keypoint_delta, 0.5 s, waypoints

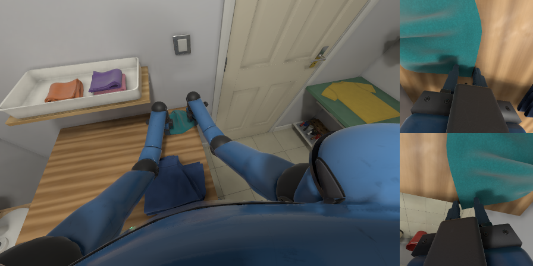R -40 729 570, -2 100 6, -65 -5 76, 35. L -209 729 494, 0 100 6, 5 6 -100, 36. Base. Camera 1514, 0 84 55, 100 0 0

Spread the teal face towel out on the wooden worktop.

R501509498499500501499500502 L501507498501500502501500501 B500501500
